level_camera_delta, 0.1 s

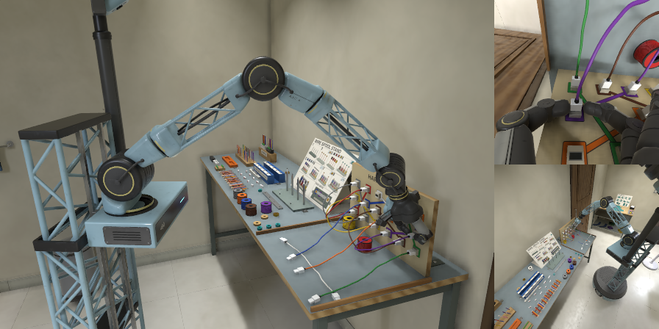R 523 590 1069, 41 89 19, -37 -3 93, 21, tips 0 -23 158, 30 125 156, 0 21 160, -30 128 154. Base. Camera 719, -1 29 96, 100 4 0

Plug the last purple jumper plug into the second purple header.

R493501498500501500505t500499500i500500500m500502500r500498502 B500500500
